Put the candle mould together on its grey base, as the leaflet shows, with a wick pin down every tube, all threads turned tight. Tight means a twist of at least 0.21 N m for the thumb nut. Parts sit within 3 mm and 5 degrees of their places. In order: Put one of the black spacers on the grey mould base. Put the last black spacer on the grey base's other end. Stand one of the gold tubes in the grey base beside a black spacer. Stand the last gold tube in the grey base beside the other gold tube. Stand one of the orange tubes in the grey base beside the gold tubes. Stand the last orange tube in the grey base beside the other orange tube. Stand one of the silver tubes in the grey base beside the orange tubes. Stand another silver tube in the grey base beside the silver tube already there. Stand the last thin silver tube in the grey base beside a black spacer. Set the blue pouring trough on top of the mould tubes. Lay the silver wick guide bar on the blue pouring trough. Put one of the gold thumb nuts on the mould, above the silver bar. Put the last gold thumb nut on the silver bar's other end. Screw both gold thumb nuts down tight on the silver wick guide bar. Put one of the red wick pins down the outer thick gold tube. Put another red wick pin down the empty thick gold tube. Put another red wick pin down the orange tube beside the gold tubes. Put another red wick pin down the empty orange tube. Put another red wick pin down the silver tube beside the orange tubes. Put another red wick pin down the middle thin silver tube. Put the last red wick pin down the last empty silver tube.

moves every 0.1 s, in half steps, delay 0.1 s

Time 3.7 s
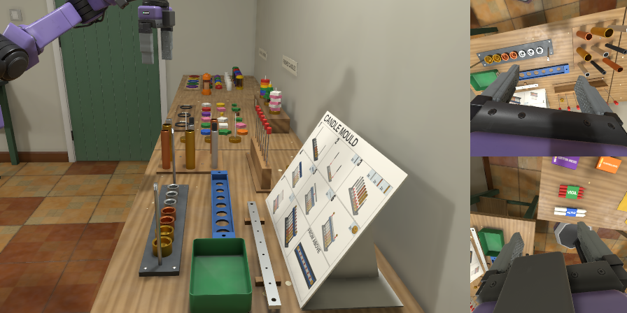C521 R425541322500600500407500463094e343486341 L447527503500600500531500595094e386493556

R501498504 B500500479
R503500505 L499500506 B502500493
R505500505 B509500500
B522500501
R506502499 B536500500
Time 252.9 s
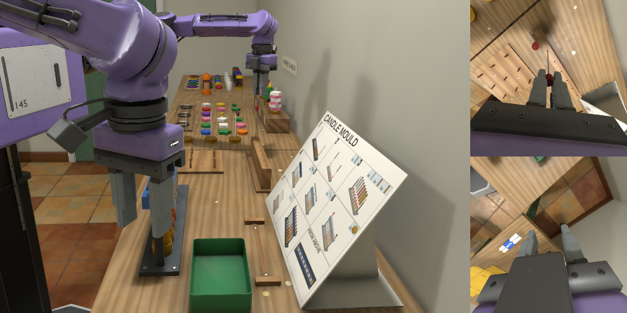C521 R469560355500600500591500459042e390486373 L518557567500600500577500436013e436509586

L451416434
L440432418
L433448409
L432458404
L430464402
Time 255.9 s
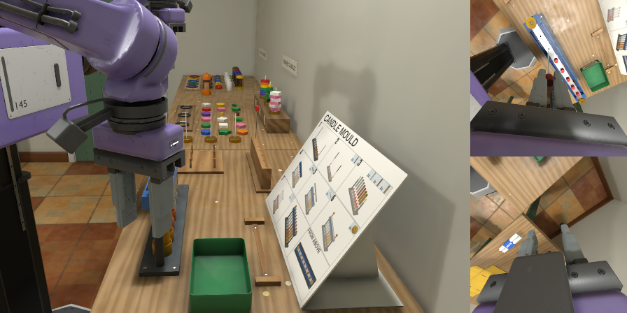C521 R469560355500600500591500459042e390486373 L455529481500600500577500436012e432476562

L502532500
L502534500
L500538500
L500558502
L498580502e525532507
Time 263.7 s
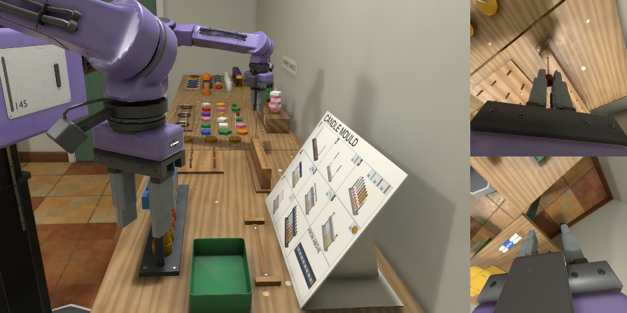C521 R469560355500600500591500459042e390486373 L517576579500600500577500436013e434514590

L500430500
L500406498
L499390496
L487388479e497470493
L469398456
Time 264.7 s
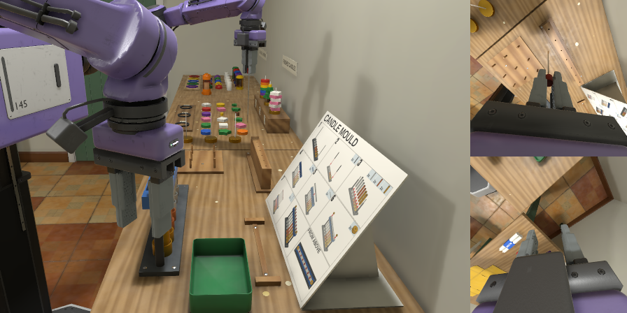C521 R469560355500600500591500459042e390486373 L507541565501600500577499436012e428503591

L429468402
L429472400e492480497
L427474399
L429474402
L429472402
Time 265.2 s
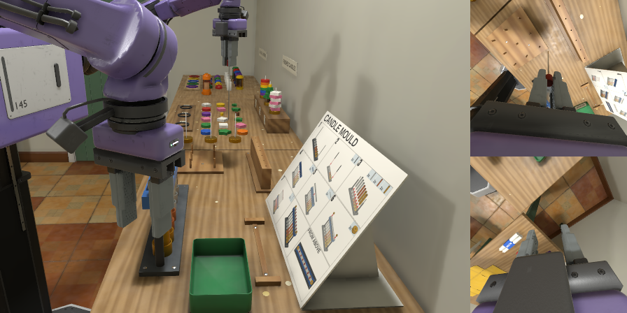C521 R469560355500600500591500459042e390486373 L490533542501600500577499436012e425499591

L427472399
L427474399
L427474399e502456466
L427476399e505456460
L427480399
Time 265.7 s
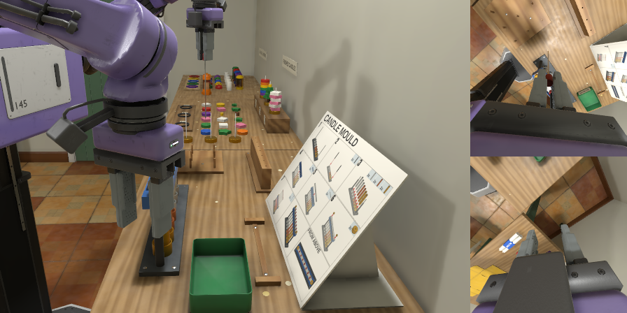C521 R469560355500600500591500459042e390486373 L474526520501600501577500436012e424488585

L427482399
L430492404
L437506411
L451520432
L472528462
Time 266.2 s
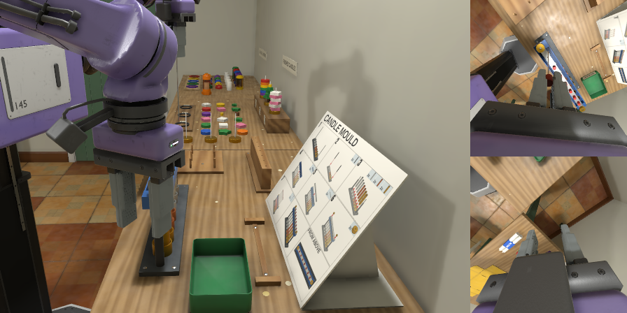C521 R469560355500600500591500459042e390486373 L458523498501600501577500436012e424477574

L490526486
L498518500
hold
hold
hold
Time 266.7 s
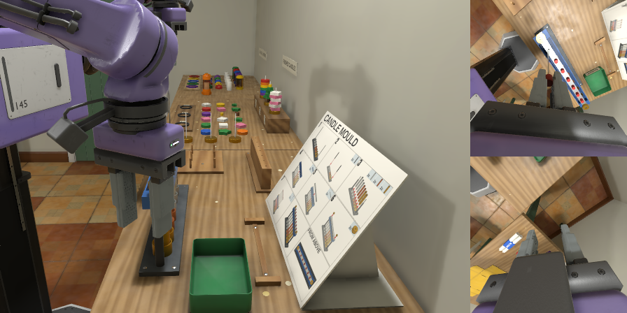C521 R469560355500600500591500459042e390486373 L455528493500600500577500436012e426477572

L502510498502500502500
L504520501e514510499
L504528501502500502500
L502530500
L500534500
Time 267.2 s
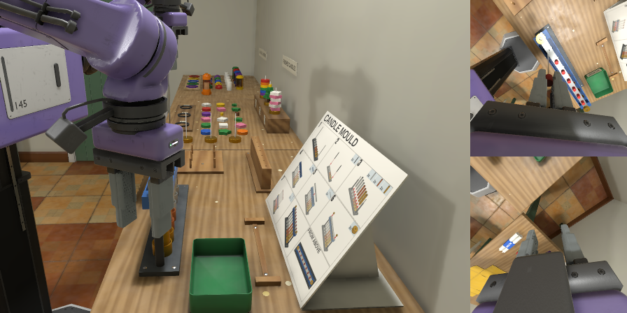C521 R469560355500600500591500459042e390486373 L455531493499600501577501436012e427478572

L500540500
L500566500
L504598503
L508618503
L505626505e536544503
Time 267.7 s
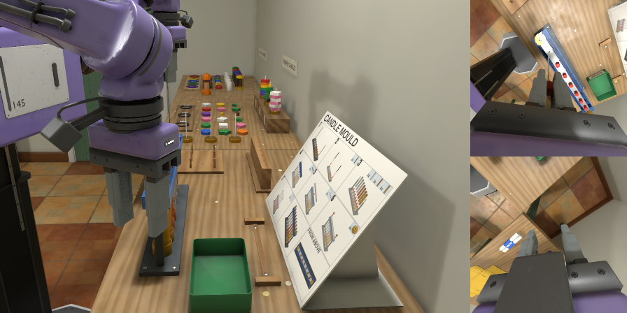C521 R468560355500600500591500459042e390486373 L454540493499600501577501436014e430481572

L503628505e538546501
L501620504e535544498
L502504500
hold
R504502501
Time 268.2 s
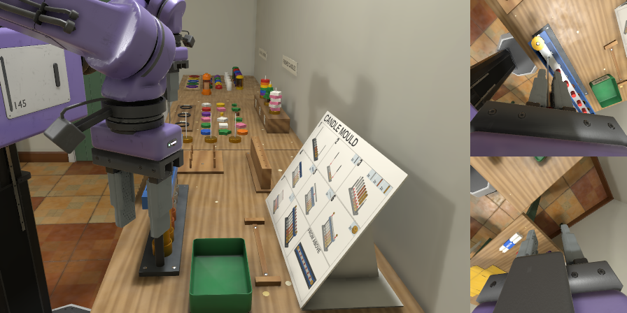C521 R469560355500600500591500459042e390486373 L455550493499600501577501436013e433484572

hold
L500504500500500500500
L500502500
L500498500
L502488500
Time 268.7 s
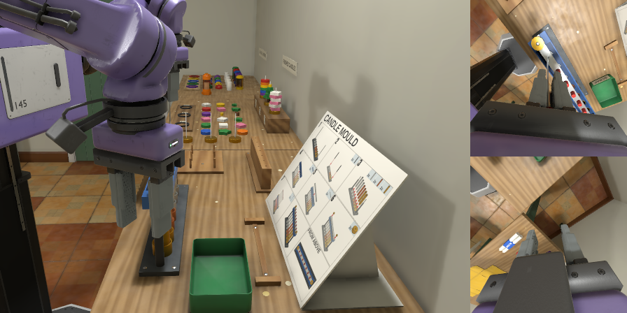C521 R469560355500600500591500459042e390486373 L455550493499600501577502436013e433483572

L506474503
L519454509
L539450519
L569468533
L594496544500500500500
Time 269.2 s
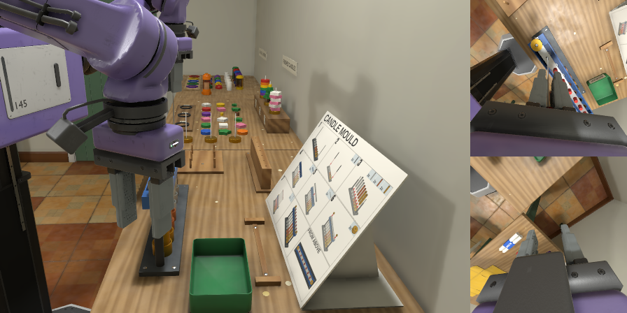C521 R469560355500600500591500459042e390486373 L458543494499600501577501436013e431482573

L607518548498500500500e522536512
L609530550498500498500e527540509
L607534550e528540505
L605536550
L605540548498500498500
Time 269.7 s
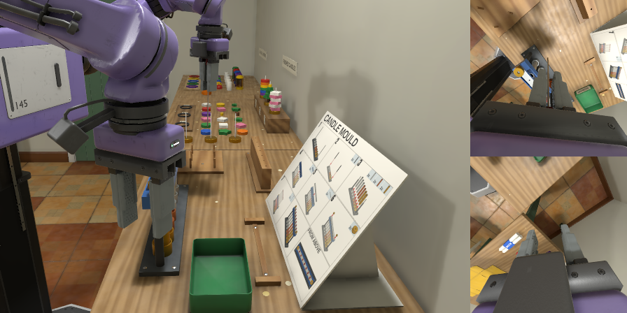C521 R469560355500600500591500459042e390486373 L482545505498600500577501436013e436489575

L603544547
L603546547
L601550547499500496500
L600554545
L592562541
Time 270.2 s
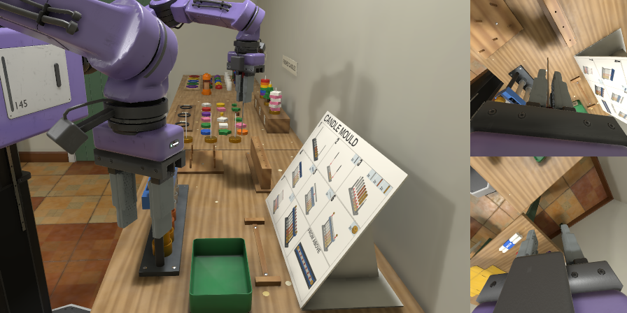C521 R469560355500600500591500459042e390486373 L506555516498600499577500436013e443496571

L575568532498500498500
L555570524
L530558512e516534493
L511540504
L500520500
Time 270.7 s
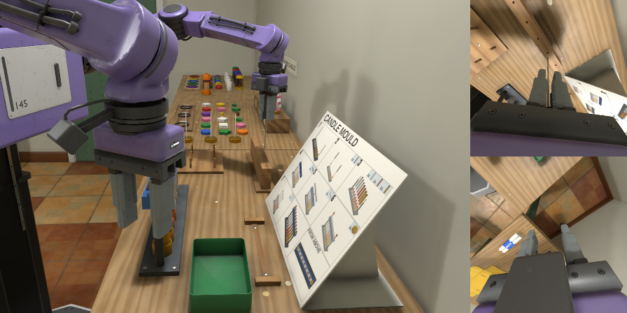C521 R470560355500600500591500459042e390486373 L521570523499600498577499436013e449505565

hold
hold
hold
hold
L500502500
L498506500
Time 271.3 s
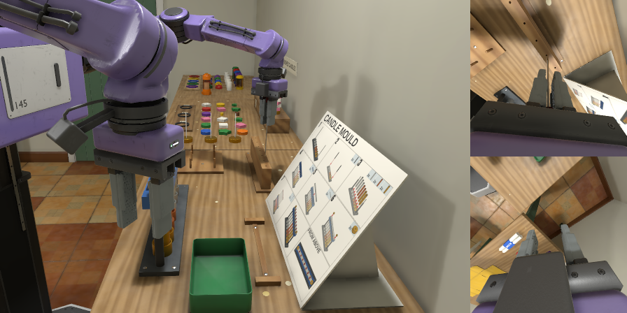C521 R469560355500600500591500459042e390486373 L521573523500600498577499436013e449506566

L498510502
L496512501502500500500
L498512502
L498512502
L500512500
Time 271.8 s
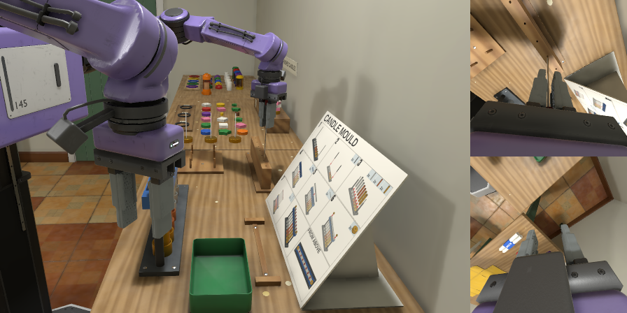C521 R469560355500600500591500459042e390486373 L521575523500600498577499436013e450507566

L500512500
L500512500
L500510500
hold
hold
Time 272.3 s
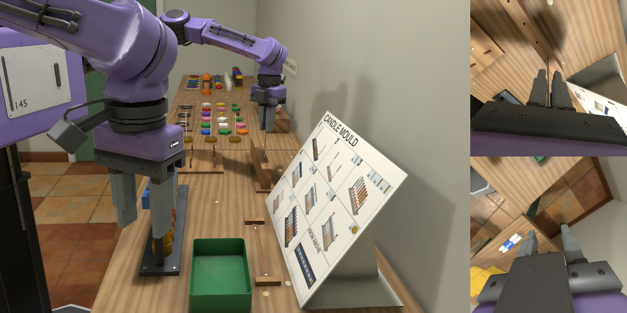C521 R469560355500600500591500459042e390486373 L521578523500600499577499436013e450507566

hold
L498510500
L498524502
L498542502
L500554502
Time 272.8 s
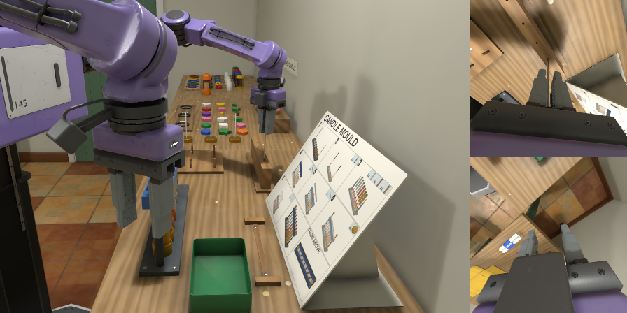C521 R469560355500600500591500459042e390486373 L521581523500600498577499436013e450508566

L500558500
L500554500
L500538500
L500526500
hold
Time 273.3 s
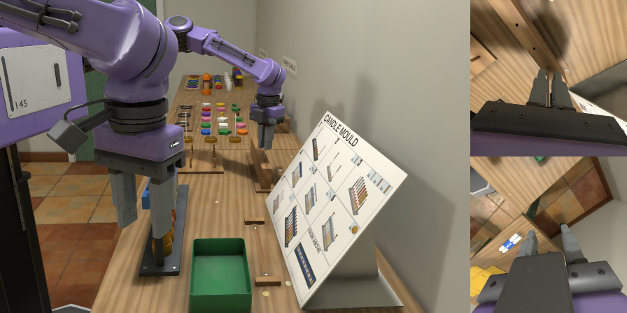C521 R469560355500600500591500459042e390486373 L521592523500600499577499436013e452512565

L498504502500500500521
hold
hold
hold
hold
L500492500
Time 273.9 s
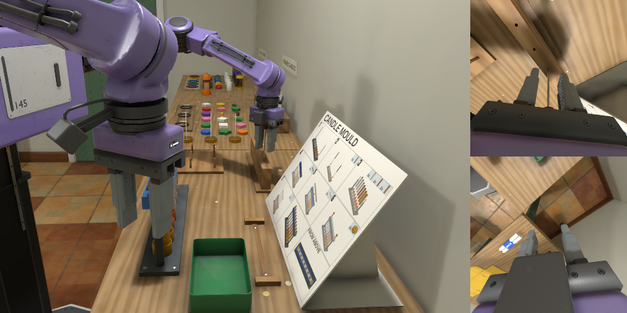C521 R469560355500600500591500459042e390486373 L521593524500600498577499436034e452513565

L500480500
L500460500e495490507
L498442500502500500500e493482507
L498432500e491474504
L498432500e491474502
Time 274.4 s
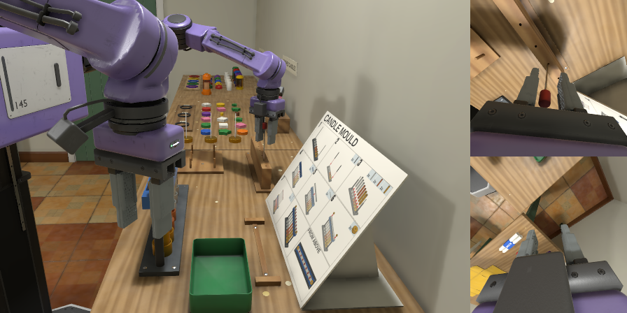C521 R469560355500600500591500459042e390486373 L521585524500600499577500436034e451511566

L498446500502500500500
L498464500
L498482500502500500500
hold
hold
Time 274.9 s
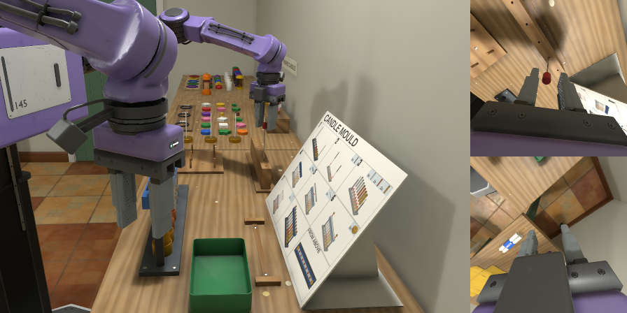C521 R469560355500600500591500459042e390486373 L520575524500600500577500436034e449506566

hold
L502504498500500500490
L502506498
hold
L500502500
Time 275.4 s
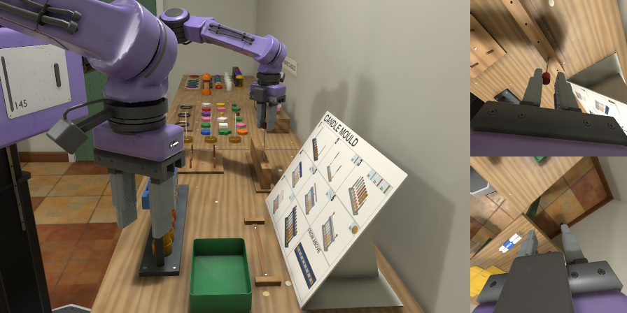C521 R469560355500600500591500459042e390486373 L520576523500600500577500436024e450507566

hold
L500500500500500500482
hold
L500500500
hold
L500494500
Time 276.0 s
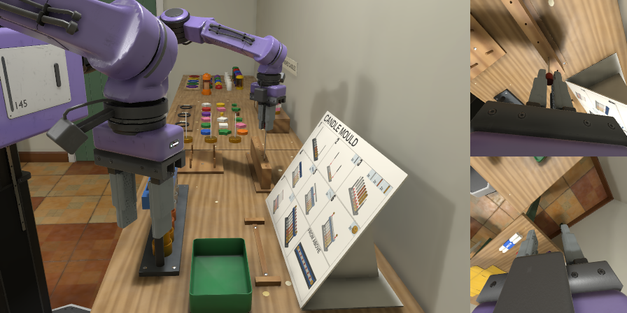C521 R469560355500600500591500459042e390486373 L520576523500600500577501436012e450507566

L500482500
L500458500
L500430500
L498404500
L494386497
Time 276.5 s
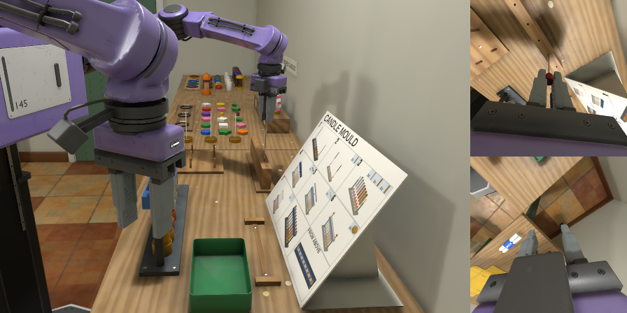C521 R469560355500600500591500459042e390486373 L521567523500600500577500436012e449504565

L477386490e482460501
L451394477
L427410466
L412424460
L400438455
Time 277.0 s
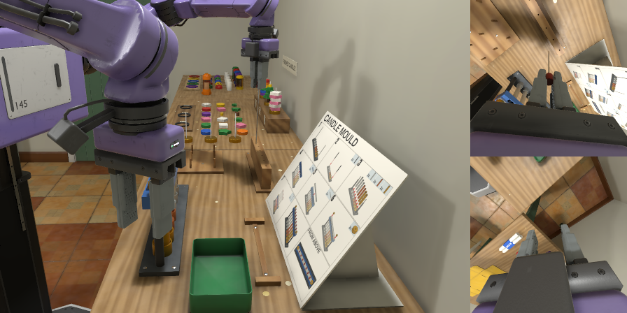C521 R469560355500600500591500459042e390486373 L511543519501600500577500436012e444494567

L397446453
L393452450e464468520
L393456450e467472516
L391460450
L389464449
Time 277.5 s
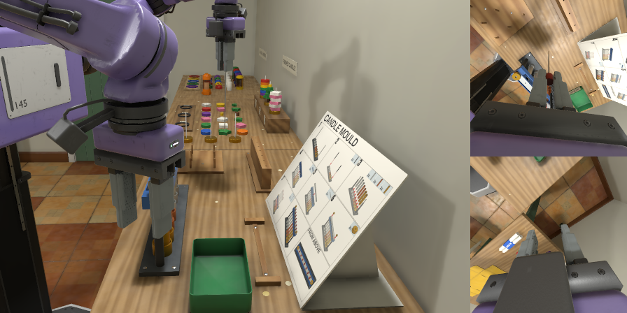C521 R469560355500600500591500459042e390486373 L487531508501600500577500436012e435485572

L387466449
L388468447
L391478450
L399494453
L423510464e489488496
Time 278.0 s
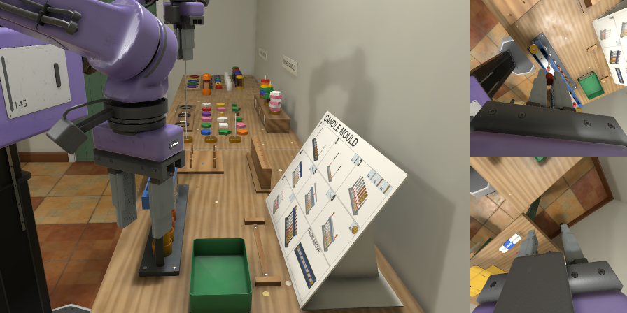C521 R469560355500600500591500459042e390486373 L462524497501600501577500436012e427477572

L457524480
L485526493
hold
hold
hold
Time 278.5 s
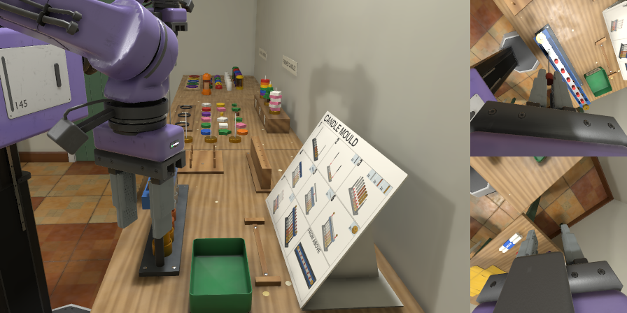C521 R470560355500600500591500459042e390486373 L455528493500600500577501436012e426476571

hold
hold
L500510498500500498500
L500520498
L500528498502500498500
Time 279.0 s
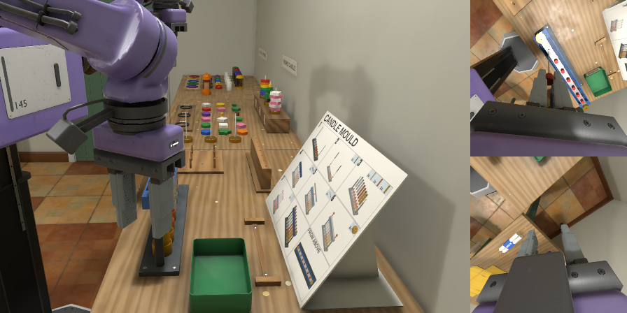C521 R469560355500600500591500459042e390486373 L455529493500600500577500436012e426476571

L498532498
L500534500
L500540500
L500558502
L500580502e525528507
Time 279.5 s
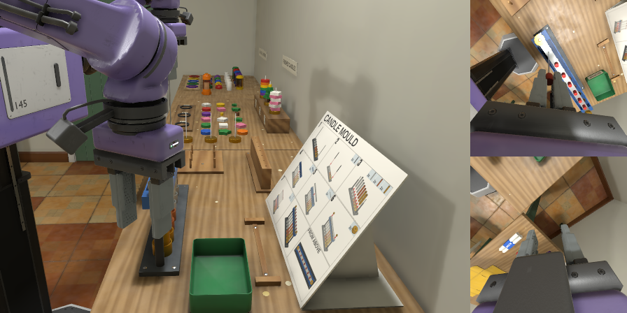C521 R469560355500600500591500459042e390486373 L455537492501600502577500436012e428478571

L500596502e531534506
L500604502e534536502
L500602502e531534499
L498596502
L498572502
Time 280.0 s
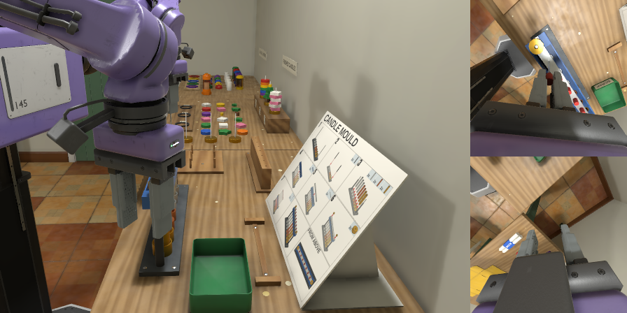C521 R469560355500600500591500459042e390486373 L455560493500600502577501436012e434485572

L498548500
L500524500
hold
hold
hold
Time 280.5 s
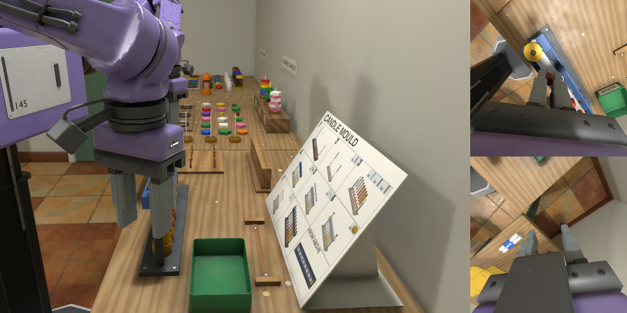C521 R469560355500600500591500459042e390486373 L455568493501600501577500436012e438488571

L500506500
L500512500
L500522500
L500526500
L500524500
L500520500
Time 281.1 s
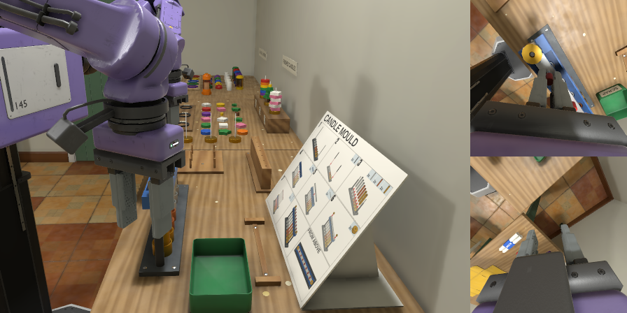C521 R469560355500600500591500459042e390486373 L455572493501600501577500436012e439489570

L500512500
hold
hold
hold
L500500500500500500515
hold
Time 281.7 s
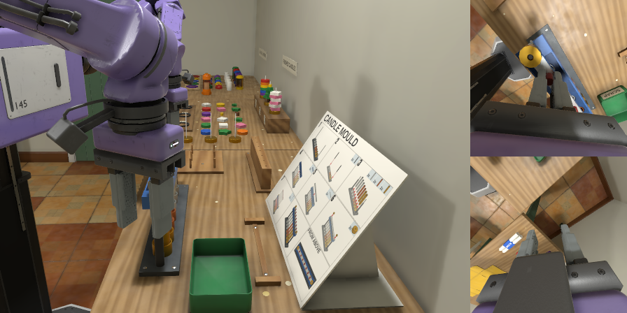C521 R469560355500600500591500459042e390486373 L455574493501600501577500436012e440490569

hold
hold
L500492500
L500482500
L501462506
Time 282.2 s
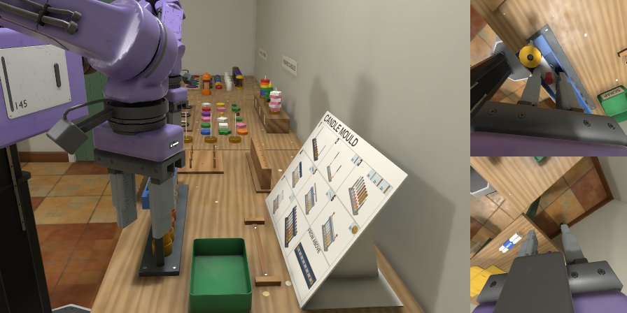C521 R469560355500600500591500459042e390486373 L455574493501600501577501436027e440490569

L499438514e477492528
L501426539
L502430569
L504444598
L506460613500500502500e435566602
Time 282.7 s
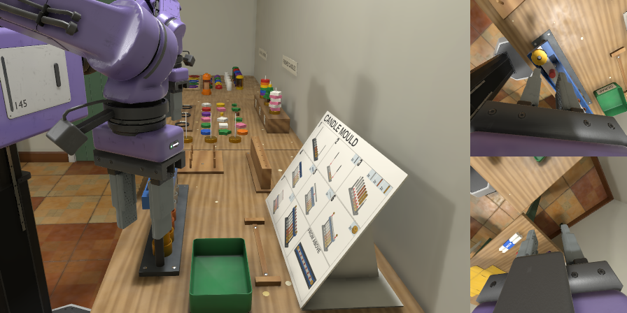C521 R469560355500600500591500459042e390486373 L455561499501600501577500436027e433489578

L504478613e444596595
L503496604500500502500e453616581
L503510582e463602556
L501522551e479570529
L500522522
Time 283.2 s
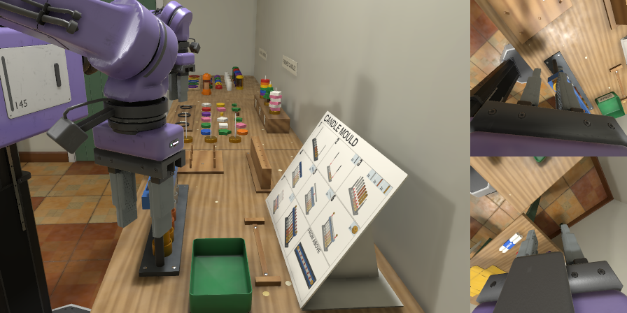C521 R469560355500600500591500459042e390486373 L456556523500600499577499436027e420510599

L499514506
hold
hold
hold
hold
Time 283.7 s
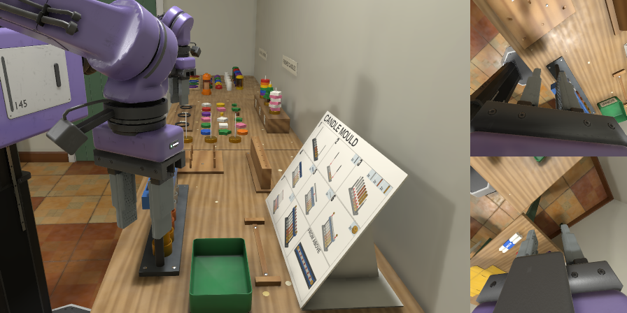C521 R469560355500600500591500459042e390486373 L456559526500600500577500436027e419515600

hold
L500500500
hold
hold
hold
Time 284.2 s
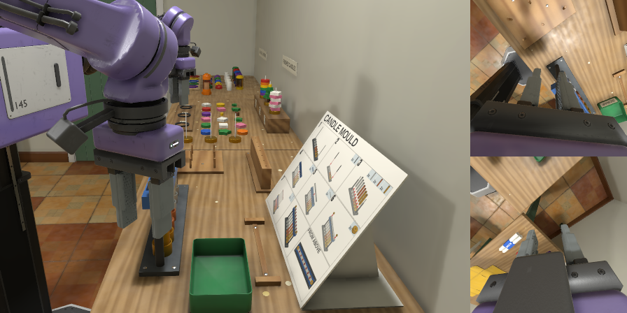C521 R469560355500600500591500459042e390486373 L456559526500600500577500436027e419514600

hold
hold
hold
hold
hold
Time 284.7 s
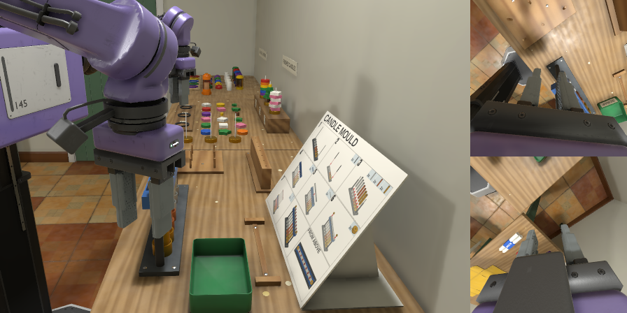C521 R469560355500600500591500459042e390486373 L456559526500600500577500436027e419515600

done
